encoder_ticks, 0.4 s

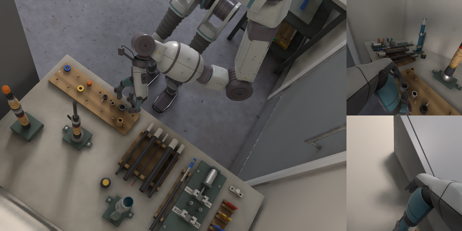R joints 90 62 -21 137 -121 78 -72, 586 -191 1482, 54 72 -43, 84 -48 25, 119, tips 21 -14 152, 30 130 154, 6 130 155. L joints 27 21 -55 122 -37 -107 133, 506 64 765, 59 -13 -80, -24 -97 -2, 20, tips 24 -30 133, 25 -87 135, 9 -54 93. Torso joints 486. Camera 930 294 1957, -41 -4 -91, -62 74 25
3074,2750,1808,3612,670,2936,1223,119,21,-14,152,30,130,154,6,130,155,2350,2291,1421,3436,1623,830,3562,20,24,-30,133,25,-87,135,9,-54,93,486

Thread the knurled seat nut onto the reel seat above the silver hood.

3074,2751,1808,3612,670,2936,1223,119,21,-14,152,30,130,154,6,130,155,2341,2286,1434,3434,1617,840,3553,20,25,-29,133,25,-87,135,9,-54,92,486
